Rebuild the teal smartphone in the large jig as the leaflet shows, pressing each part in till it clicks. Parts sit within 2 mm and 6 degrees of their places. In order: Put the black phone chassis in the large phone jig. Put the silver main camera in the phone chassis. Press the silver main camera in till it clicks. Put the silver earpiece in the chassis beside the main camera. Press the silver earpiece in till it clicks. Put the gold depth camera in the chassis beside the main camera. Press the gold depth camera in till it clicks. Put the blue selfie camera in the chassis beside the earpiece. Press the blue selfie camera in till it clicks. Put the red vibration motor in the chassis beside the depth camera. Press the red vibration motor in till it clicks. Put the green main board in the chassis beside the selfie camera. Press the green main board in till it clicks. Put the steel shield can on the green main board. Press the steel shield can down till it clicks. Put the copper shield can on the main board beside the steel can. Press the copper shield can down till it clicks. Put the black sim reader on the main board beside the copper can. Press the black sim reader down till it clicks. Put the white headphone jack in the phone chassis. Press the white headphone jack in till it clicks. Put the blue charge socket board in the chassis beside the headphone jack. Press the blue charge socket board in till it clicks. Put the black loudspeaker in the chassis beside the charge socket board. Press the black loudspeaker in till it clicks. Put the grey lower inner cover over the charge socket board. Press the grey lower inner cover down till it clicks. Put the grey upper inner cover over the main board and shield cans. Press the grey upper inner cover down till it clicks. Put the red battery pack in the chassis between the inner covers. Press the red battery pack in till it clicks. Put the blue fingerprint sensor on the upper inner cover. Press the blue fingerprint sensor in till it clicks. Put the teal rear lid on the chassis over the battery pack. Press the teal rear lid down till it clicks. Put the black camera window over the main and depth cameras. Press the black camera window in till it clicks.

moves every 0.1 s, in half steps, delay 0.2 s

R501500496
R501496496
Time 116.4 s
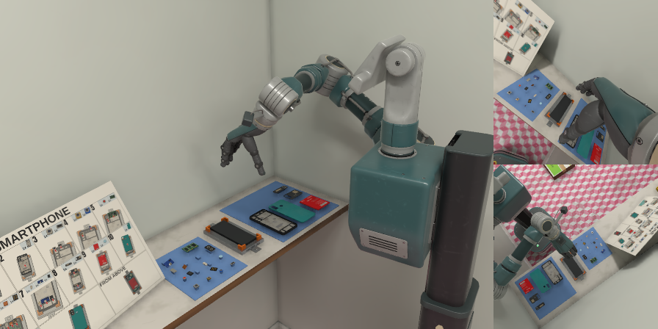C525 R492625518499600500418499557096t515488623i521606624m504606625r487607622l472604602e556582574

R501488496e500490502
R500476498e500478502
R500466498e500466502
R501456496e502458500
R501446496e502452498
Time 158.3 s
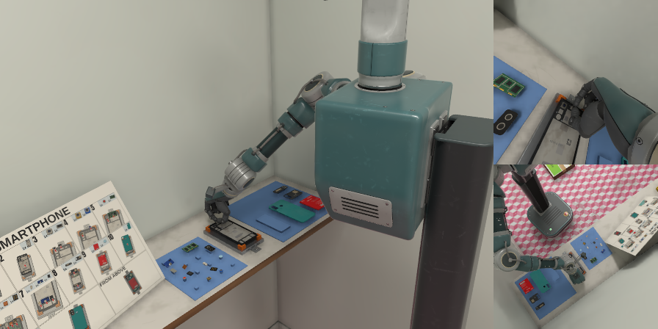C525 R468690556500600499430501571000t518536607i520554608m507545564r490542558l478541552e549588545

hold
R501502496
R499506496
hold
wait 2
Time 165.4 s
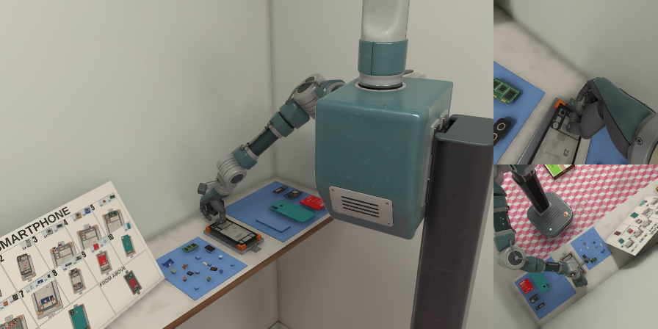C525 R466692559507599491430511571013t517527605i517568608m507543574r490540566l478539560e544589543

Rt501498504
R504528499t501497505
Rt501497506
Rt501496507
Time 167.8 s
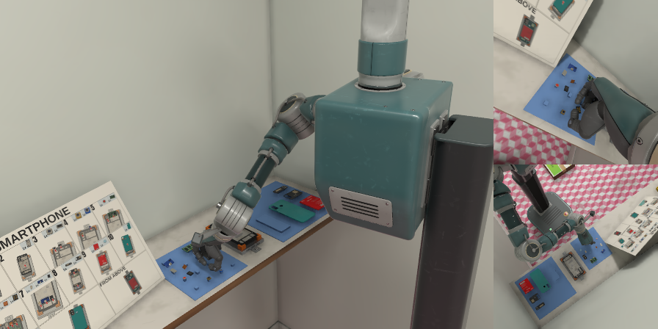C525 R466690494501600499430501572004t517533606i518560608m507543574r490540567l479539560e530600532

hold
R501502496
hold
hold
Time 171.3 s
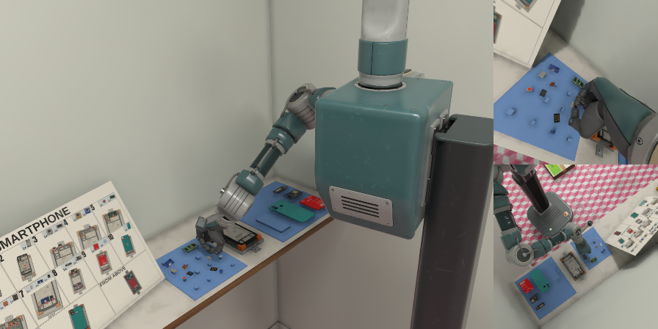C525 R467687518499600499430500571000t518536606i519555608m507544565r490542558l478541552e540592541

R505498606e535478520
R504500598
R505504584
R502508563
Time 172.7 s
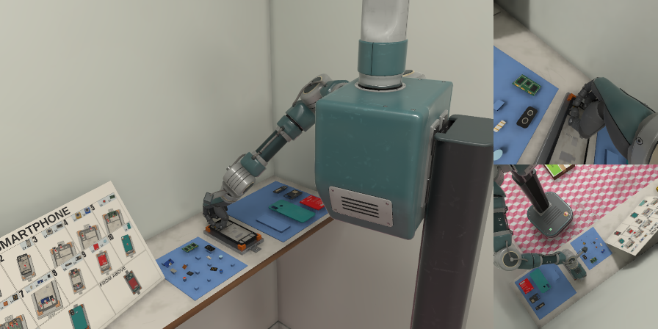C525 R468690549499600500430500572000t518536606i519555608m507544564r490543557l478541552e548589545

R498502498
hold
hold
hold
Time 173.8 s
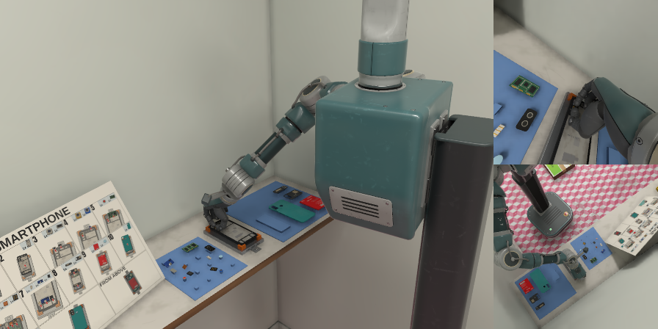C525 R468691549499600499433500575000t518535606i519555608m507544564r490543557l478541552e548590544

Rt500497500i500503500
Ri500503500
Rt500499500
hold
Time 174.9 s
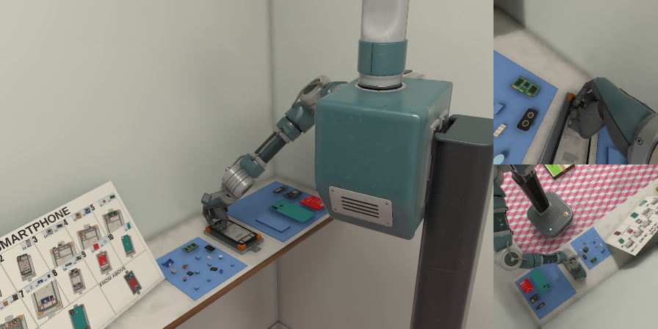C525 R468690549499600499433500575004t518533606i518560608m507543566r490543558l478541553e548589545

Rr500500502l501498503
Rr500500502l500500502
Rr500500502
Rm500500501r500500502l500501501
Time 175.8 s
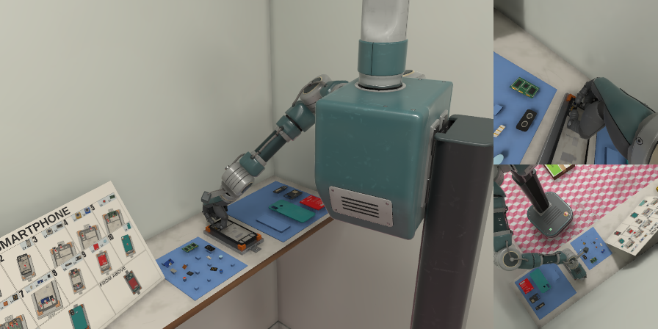C525 R467690550499600499432500574008t518530606i518563608m506543574r490540565l479539559e547589544

R498504502
R500508498
R503516494
R505526493
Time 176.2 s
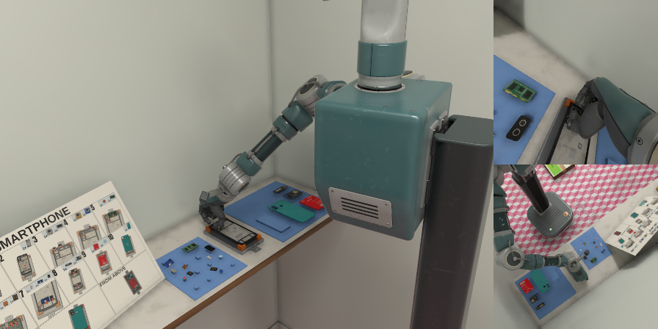C525 R465691552500600499430500572008t518530606i518563608m506543574r490540566l478539559e546590544

R507530493500498500500t500499502
R507530495
R507530495
Rt501497505i499501501
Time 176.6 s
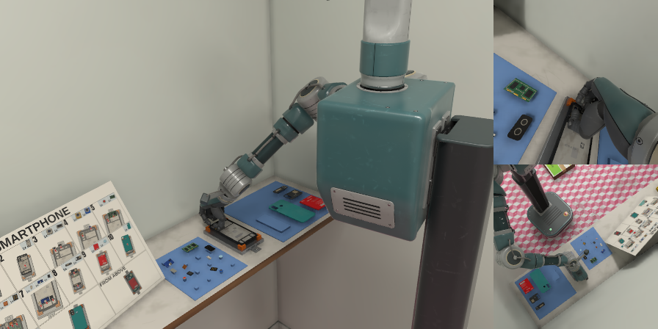C525 R465692552498600499430500571006t517532603i518563607m506543574r490540566l478539559e546591543

Rt501496505
Rt501495506
hold
R507518497t501498504
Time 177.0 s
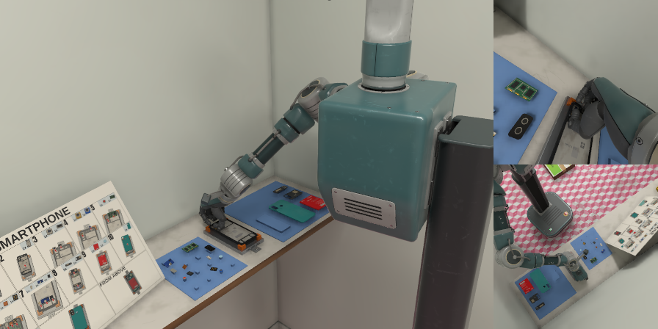C525 R465692552498600499430499571006t517532603i518564607m506543574r490540566l478539559e546591543

R507498497t501501502i500497499m500500499r500500499
R507482483t501506500i501492497m500500497r500500497l501501498
R511472459t502512496i503487493l501501497e507480507
R514472425t501510496i502489495m500500497r500500497
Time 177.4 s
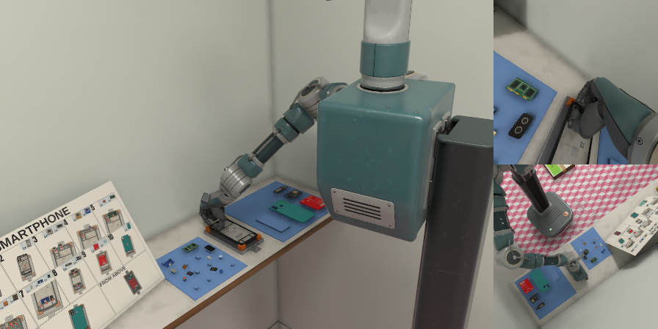C525 R465692552500600499430501571005t517533605i518563607m506543573r490540565l478539559e547590544

R518482400t501508497i501493498m500500497r500500497l501500498
R519496384t499492505i498507505m500500502r500500502l500500502
R520500380i498507505m500499503r500500502l500500503e480520487
R518500377t499492503e469522481
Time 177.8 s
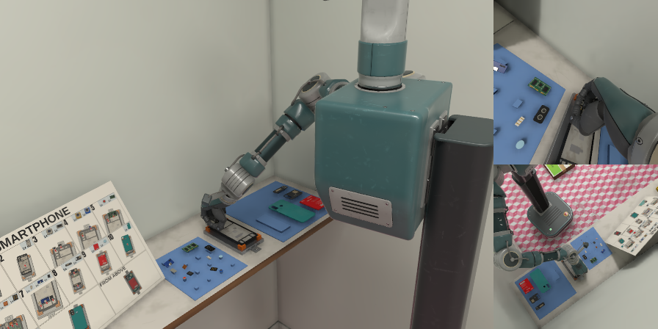C525 R468687537499600499430500571000t518542603i520554603m506543569r490540562l479539556e547590544

R520500378m500500502r500500502e467524478
R519506385i500501500e466532474
R516514403m500501501e468536473
R512522429m500501501e474534475
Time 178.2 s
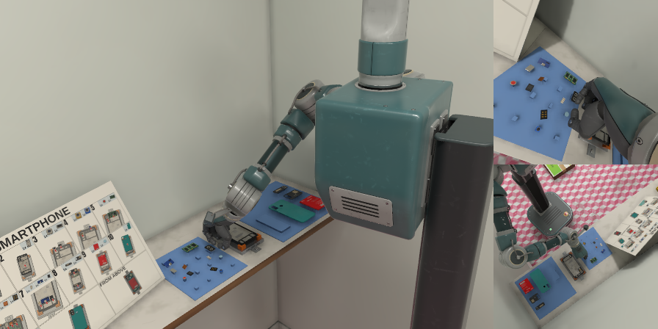C525 R472687513499600499430500571003t517533606i518560608m506542573r490540565l479540559e541595540

R507528459e483528481
R503524480
hold
hold
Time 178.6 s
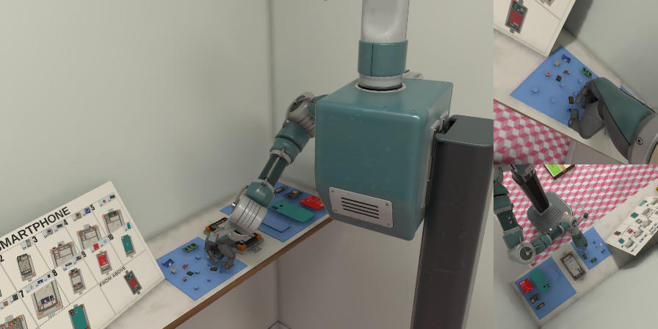C525 R474692501499600499430500571004t517533606i518561608m506543574r490540566l479540559e537600536

hold
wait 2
R502506498
R502512498
R502512498500502500500
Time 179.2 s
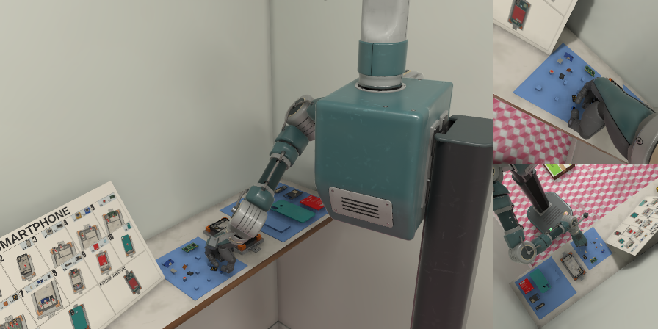C525 R474693500499600499430500571004t517533606i518561608m506543574r490540566l479540559e537601536

R498508498
hold
R500502498
hold
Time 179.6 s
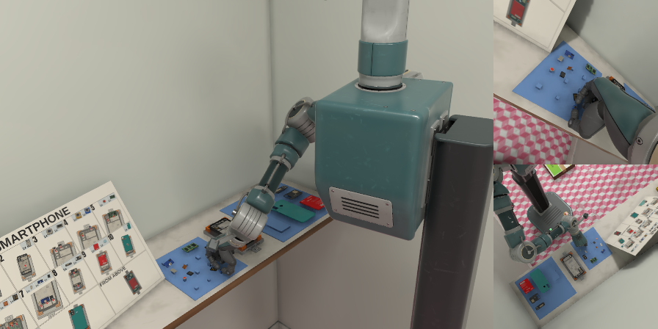C525 R474695500499600499430500572004t517533606i518561608m506543574r490540566l479540559e537602535

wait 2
Rt500502500i500497500
Rt500505500i500495500
hold
Ri500495500
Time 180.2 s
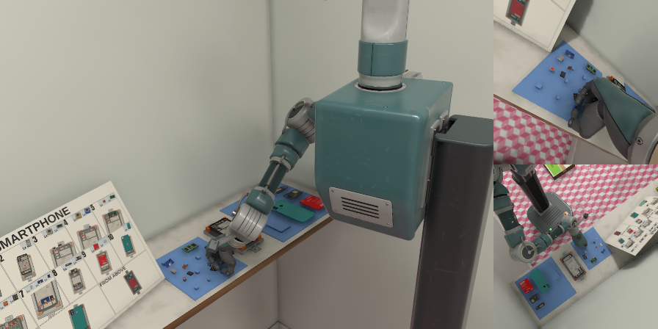C525 R474695501499600499430500572001t517535606i518559608m506543574r490540566l479540559e537602535

Ri500495500
Rt500497499i500499499
Rt501500498i501497497m500500498r500500499l500500499
Rt501502498m500500497r500500497l500500497
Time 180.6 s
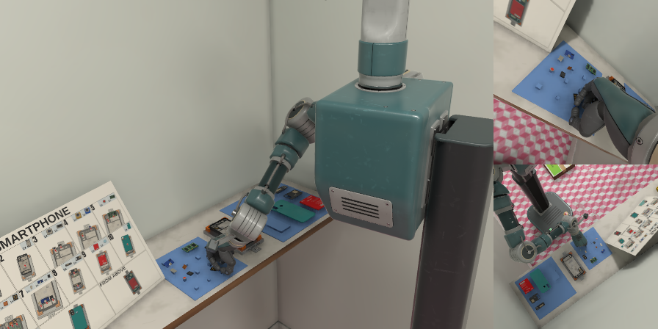C525 R474695501499600499430500572000t517536606i519556609m506543574r490540566l479540559e537602536

Rt501503499i501496499m500500497
Rm500500497r500500497
Rm500500497r500500497l501501498
Rt500504498m500500497l501501498
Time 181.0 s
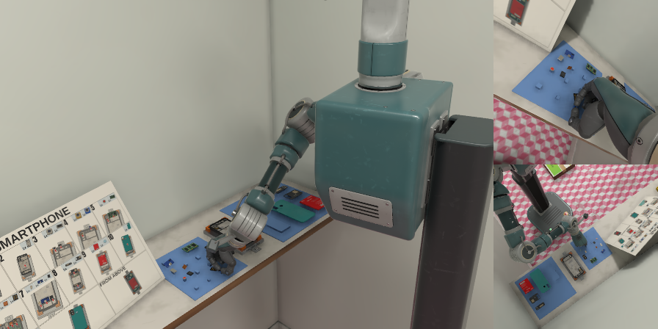C525 R474695501499600499430500572000t518536606i519555608m506543571r490540562l479540556e537602535

Rm500500497r500500497l500501498
hold
R500496498m500500497r500501498l500500498
R500488498
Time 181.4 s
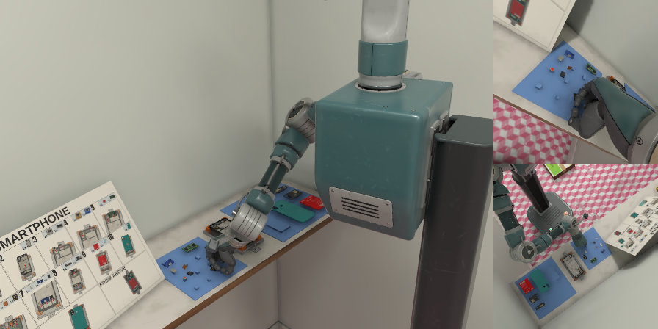C525 R474695501499600499430500572000t518536606i519554608m506544567r490540559l479541554e537602535

R499474506
R499458520t500504499i500496498m500501499r499501499l500501499
R499458546e522456528
R499470579e533454532
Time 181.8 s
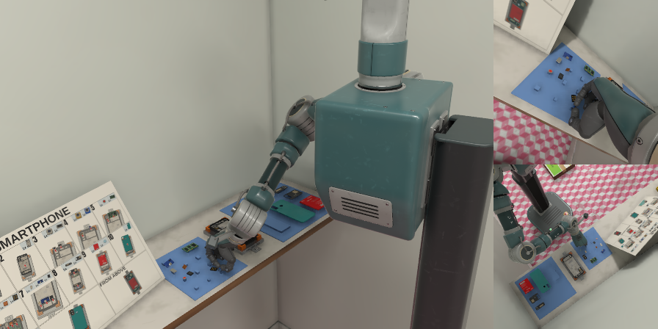C525 R473691502499600499430500572000t517536606i519555608m506544565r490541558l479541552e539599537

R498486601e542460531
R496494611e544468527
R496498611e537476520
R496498611502500500500e534478518
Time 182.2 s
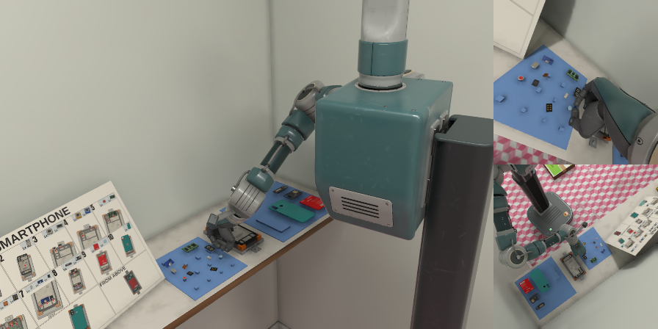C525 R473687521499600499430500572000t517536606i519554608m506544564r490542557l478542552e546591543

R496498611e530478515
R496498611e522480512
R497500603
R498504589
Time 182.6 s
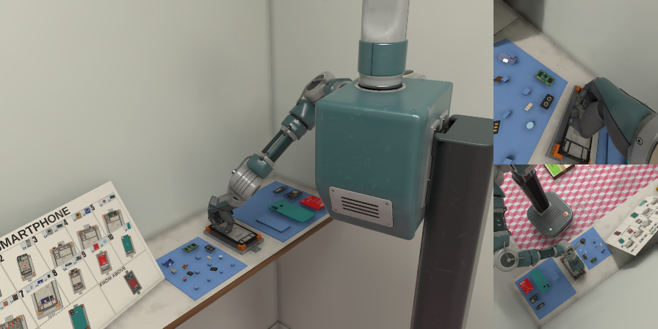C525 R472687544499600499430500572000t517536607i519554608m506544564r490542557l478542552e552587546

R497508566
R499512542
R501512520
hold
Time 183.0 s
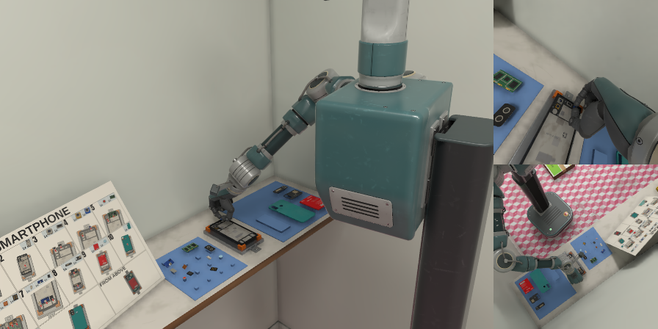C525 R472689558499600499430500572000t517536607i519554608m506544564r490542557l478542552e553587547

hold
hold
hold
hold
R500500498500508500500
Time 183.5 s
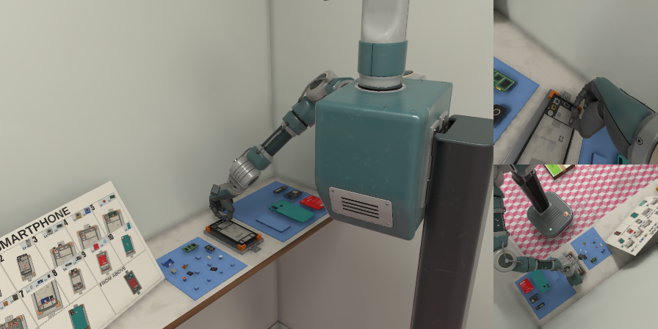C525 R472690559499600500430500572000t517536607i519554608m506544564r490542557l478542552e553587547

R503502496500516500500
R501502496500522500500
R501500496500522500500
R500502498e489504494
R502504498e490500496
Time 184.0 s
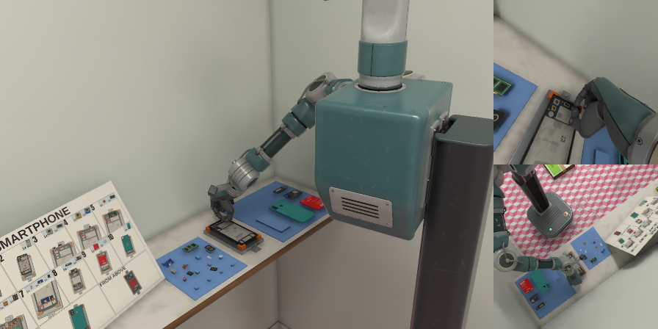C525 R472690560499600499439500579000t517536607i519554608m506544564r490542557l478542552e551589546

hold
hold
hold
hold
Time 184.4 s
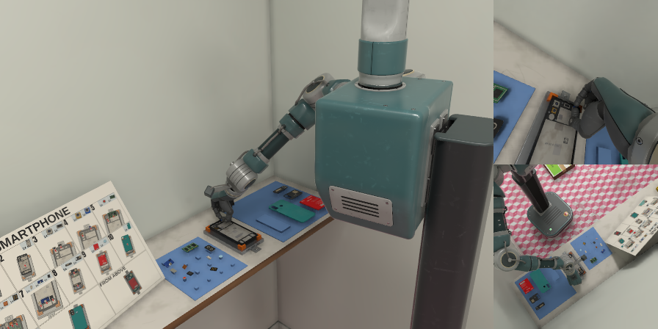C525 R472691560499600499442500581000t517536607i519554608m506544564r490542557l478542552e550589545

Rt500502499i500498499
Rt500501500i500499500
Rt500499500i500501500
Rt500498500i500502500
Rt500497500i500503500
Rt500496500i499504500
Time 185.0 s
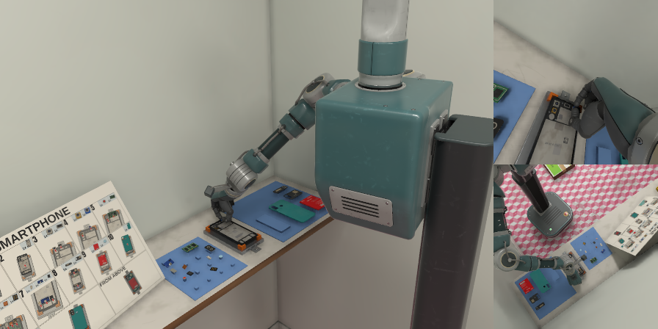C525 R472691560499600499442500581000t517535607i519555608m506544564r490542557l478542552e550589545

Rt500498500i499504500
Ri499504500m500499502r500500502l500500501
Rt500501500m500499505l500498504
Ri500501500m500500506r500499506l500499503
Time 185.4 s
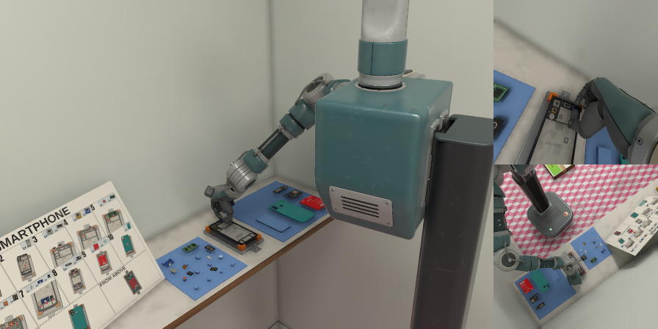C525 R472691560499600499442500581005t517532607i518559608m506544564r490542557l478542552e550589545

R501494496m500500506l501498505
R501488496m500500502r500500503l501499504
R500486498m500500502r500500502l501499503
Rm500500502r500500502
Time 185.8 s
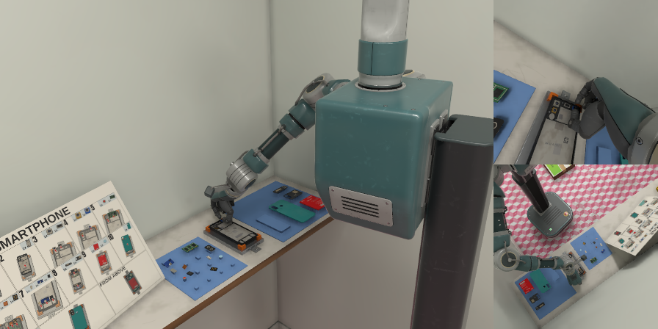C525 R472690559499600499441500581005t517533607i518561608m506544571r490541563l478539557e551588546

Rl500500501
Rm500500502
Rr500499501
hold
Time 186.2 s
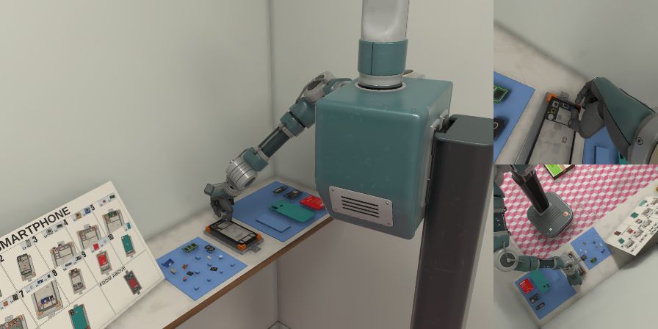C525 R472689560499600499442500581004t517533607i518561608m506543574r490540566l478539559e551588546

hold
R498500500497494495500
R493504503493488493500
R491504505491484492500
R491506503489482492500
R494506501491484492500e488504496
